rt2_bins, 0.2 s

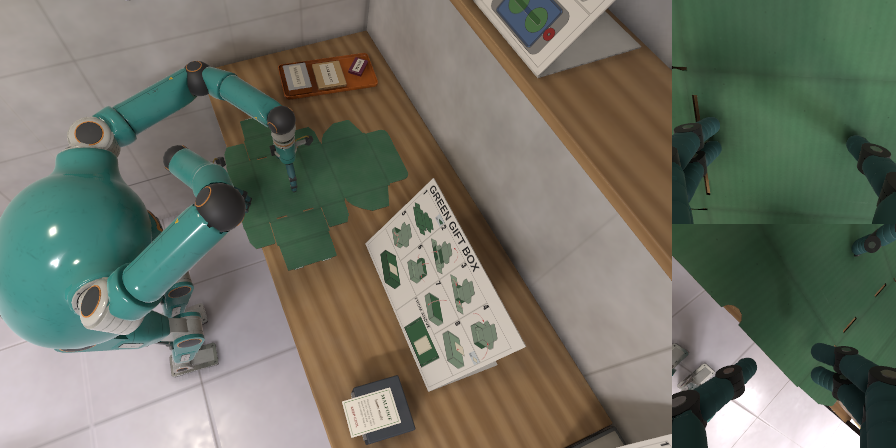R 384 39 894, 41 -15 -90, 72 -55 43, 47, tips 0 -33 146, 12 32 146, -12 32 146. L 561 124 870, 1 3 -100, -2 -100 -3, 112, tips 0 65 146, 12 -64 147, -12 -64 147. Base. Camera 399 -648 1979, 19 43 -88, 94 -35 3

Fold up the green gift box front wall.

0 134 128 111 124 120 131 158 128 128 128 128 128 128 128 128 128 126 128 121 128 128 128 28 128 128 128 128 128 128 128 128 128 128 128 128
